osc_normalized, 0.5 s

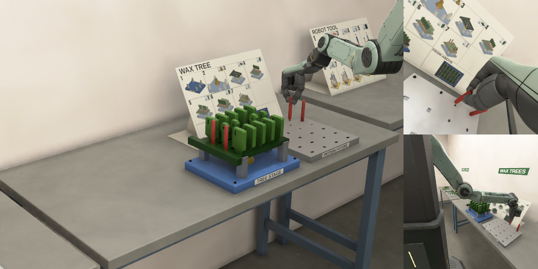R 133 -690 105, 2 -6 -100, 42 -91 6, 0, tips 19 44 149, 22 70 150, 8 53 83, -13 49 74. Base. Camera 1071 1332 863, -26 -89 -38, -96 28 2

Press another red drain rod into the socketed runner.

[0.440, 0.418, 0.264, 0.007, -0.006, 0.170, 0.99, 0.000, 0.000, 0.000, 0.000, 0.000, 0.000, 0.001, 0.001, -0.032, 0.000, 0.008, -0.023, 0.000, 0.000, 0.000]
